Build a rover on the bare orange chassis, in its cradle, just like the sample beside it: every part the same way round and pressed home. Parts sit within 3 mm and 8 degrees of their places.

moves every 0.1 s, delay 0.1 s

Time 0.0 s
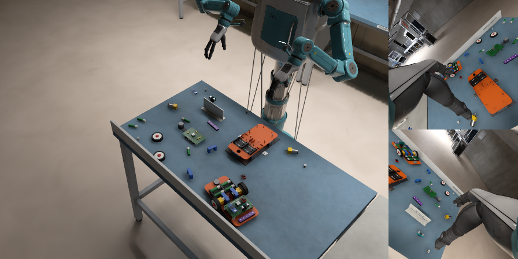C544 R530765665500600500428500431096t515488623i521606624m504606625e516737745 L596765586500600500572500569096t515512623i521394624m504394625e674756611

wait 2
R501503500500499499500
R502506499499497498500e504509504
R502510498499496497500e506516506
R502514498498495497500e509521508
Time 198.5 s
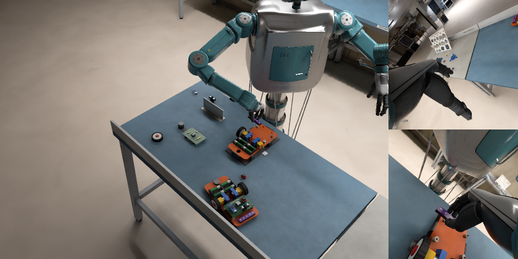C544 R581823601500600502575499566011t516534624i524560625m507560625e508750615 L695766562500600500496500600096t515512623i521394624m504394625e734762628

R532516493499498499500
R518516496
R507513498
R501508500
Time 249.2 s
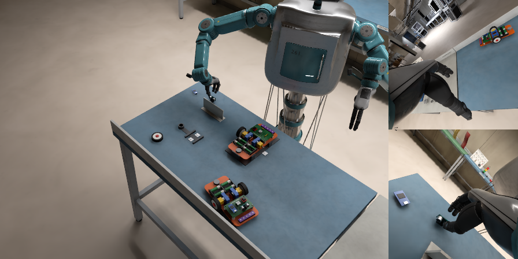C544 R526832667503600504569495572027t515526625i524568625m507568626e521756707 L667766540500600500539500592096t515512623i521394624m504394625e730762583

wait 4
R499500500
hold
hold
hold
R499507502
R498514504499499500500
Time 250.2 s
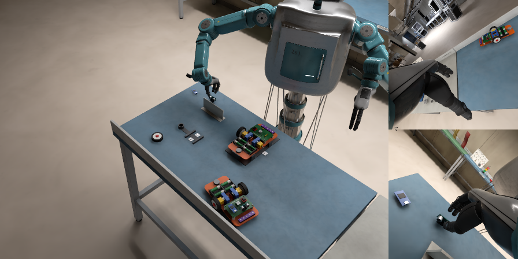C544 R526832667503600504569495572027t515526625i524568625m507568626e521756706 L667765540500600500539500592096t515512623i521394624m504394625e730762583

R498517504
R499517503500499501500t500502500i500498500m500498500
R500514501500499501500
R499509500
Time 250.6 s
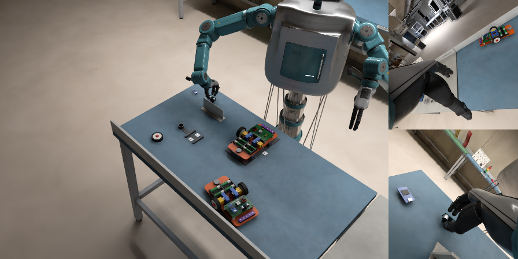C544 R525838668503600503569496573027t515526625i524568625m507567626e522759706 L667765540500600500539500592096t515512623i521394624m504394625e730762583

R500504500
hold
hold
Rt500504500i500497500m500497500
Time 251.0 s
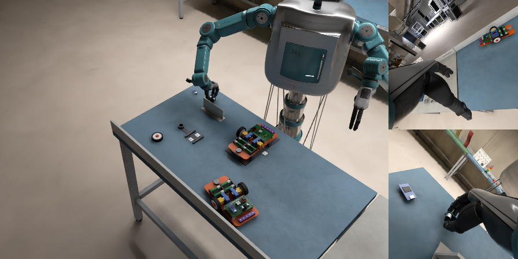C544 R525841668503600503568496573023t515528625i524566625m507566626e523761706 L667765540500600500539500592096t515512623i521394624m504394625e730762583

Rt500506500i500495500m500494500
Rt500506500i500495500
Rt500506500i500495500m500494500
Rt500506500i500495500m500494500
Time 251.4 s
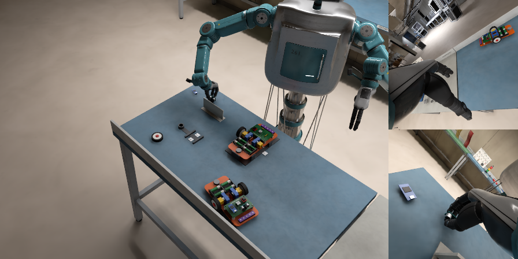C544 R525841668502600503568496573013t515533625i524561625m507560626e523761706 L667765540500600500539500592096t515512623i521394624m504394625e730762583

Rt500504500i500495500m500494500
Rt500506498i499498499m500497498
Rt501516494i498494498m499493496
Rt502526489i498490496m499490494
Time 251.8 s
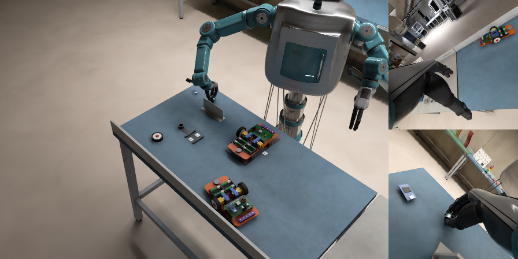C544 R525840668502600503568496573009t515534625i524559626m507558626e523760706 L667765540500600500539500592096t515512623i521394624m504394625e730762583

Rt503527488i498488495m499488494
R500499500t503527489i498486495m499487494
R500493500t502526489m498486493
R500484500i497487495
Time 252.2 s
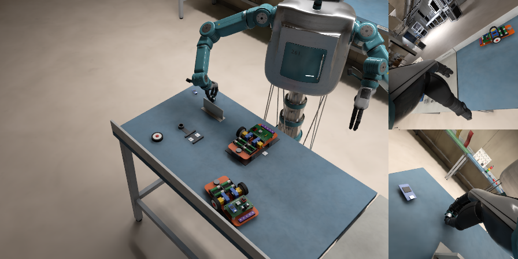C544 R525840668502600503568496573007t516537624i524558625m507558626e523761706 L667766540500600500539500592096t515512623i521394624m504394625e730762583

R500473500
R501464499
R505463494500504499500
R509467486500510499500
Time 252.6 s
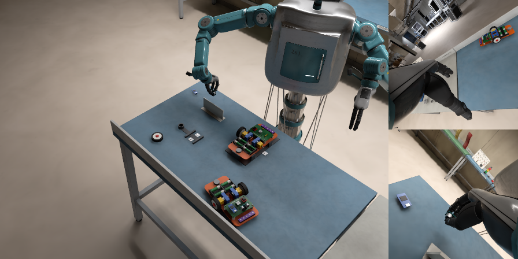C544 R525828668502600503569497573007t515536624i523558626m505558626e521754708 L667765540500600500539500592096t515512623i521394624m504394625e730762583

R515475474500515499500e498500492
R521484464500517499500e501513485
R522491460500519500500e503519482
R520495461500519500500
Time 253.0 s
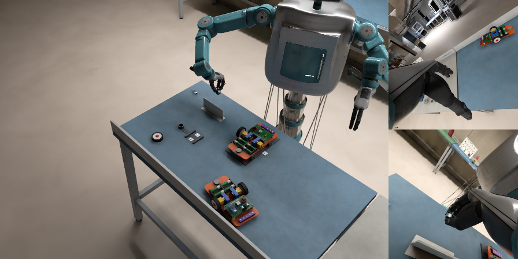C544 R533818656503600502583496556007t515536624i523558626m505558625e520753705 L667766540500600500539500592096t515512623i521394624m504394625e730762583

R518497464500519499500
R517498467500519499500
R516499469499520500500
R515500471499520500500
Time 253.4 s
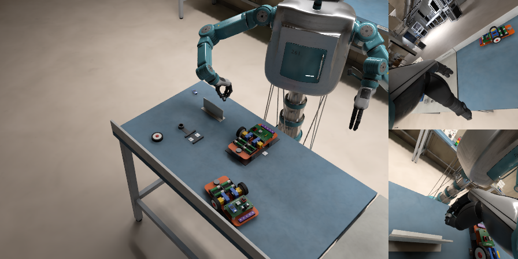C544 R540817640504600502595496530007t515536624i523558626m505558625e522760698 L667765540500600500539500592096t515512623i521394624m504394625e730762583

R514501474499519500500
R514501476500519500500
R514501478500519500500
R514501479499519500500
